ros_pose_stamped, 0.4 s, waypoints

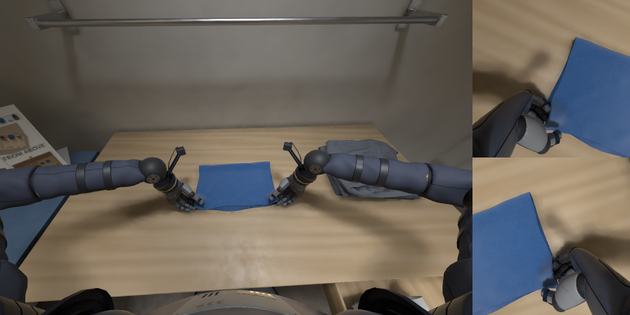R 410 -142 835, -35 69 -64, 45 -47 -76, 20, tips 15 29 124, 21 64 125, 4 65 125, -13 65 122, -27 67 109. L 392 139 835, -27 -72 -64, -39 -52 76, 20, tips 15 -29 124, 21 -64 125, 4 -64 124, -13 -65 122, -27 -67 109. Base. Head 0 49. Camera 128 0 1388, 66 0 -75, 0 -100 0
right_pose: {position: {x: 0.4098, y: -0.1419, z: 0.8345}, orientation: {x: -0.855, y: -0.294, z: 0.059, w: 0.423}}
right_gripper: {position: 0.0204}
right_thumb: {thumb_x: 0.0151, thumb_y: 0.0290, thumb_z: 0.1240}
right_index: {index_x: 0.0211, index_y: 0.0642, index_z: 0.1253}
right_middle: {middle_x: 0.0040, middle_y: 0.0646, middle_z: 0.1249}
right_ring: {ring_x: -0.0127, ring_y: 0.0646, ring_z: 0.1218}
right_little: {little_x: -0.0275, little_y: 0.0673, little_z: 0.1095}
left_pose: {position: {x: 0.3918, y: 0.1392, z: 0.8350}, orientation: {x: 0.872, y: -0.242, z: -0.035, w: 0.424}}
left_gripper: {position: 0.0200}
left_thumb: {thumb_x: 0.0155, thumb_y: -0.0292, thumb_z: 0.1241}
left_index: {index_x: 0.0209, index_y: -0.0643, index_z: 0.1254}
left_middle: {middle_x: 0.0041, middle_y: -0.0641, middle_z: 0.1245}
left_ring: {ring_x: -0.0126, ring_y: -0.0652, ring_z: 0.1217}
left_little: {little_x: -0.0274, little_y: -0.0667, little_z: 0.1090}
base: {forward: 0.0000, left: 0.0000, turn_left: 0.000}
head: {pan: -0.001, tilt: 0.852}

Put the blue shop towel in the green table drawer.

right_pose: {position: {x: 0.4065, y: -0.1919, z: 0.8539}, orientation: {x: -0.855, y: -0.294, z: 0.059, w: 0.423}}
right_gripper: {position: 0.0203}
right_thumb: {thumb_x: 0.0151, thumb_y: 0.0291, thumb_z: 0.1240}
right_index: {index_x: 0.0213, index_y: 0.0648, index_z: 0.1253}
right_middle: {middle_x: 0.0039, middle_y: 0.0647, middle_z: 0.1249}
right_ring: {ring_x: -0.0126, ring_y: 0.0642, ring_z: 0.1220}
left_pose: {position: {x: 0.3862, y: 0.1903, z: 0.8534}, orientation: {x: 0.872, y: -0.242, z: -0.035, w: 0.424}}
left_gripper: {position: 0.0203}
left_thumb: {thumb_x: 0.0153, thumb_y: -0.0285, thumb_z: 0.1242}
left_index: {index_x: 0.0210, index_y: -0.0646, index_z: 0.1254}
left_middle: {middle_x: 0.0041, middle_y: -0.0646, middle_z: 0.1256}
left_ring: {ring_x: -0.0126, ring_y: -0.0653, ring_z: 0.1216}
left_little: {little_x: -0.0274, little_y: -0.0668, little_z: 0.1089}
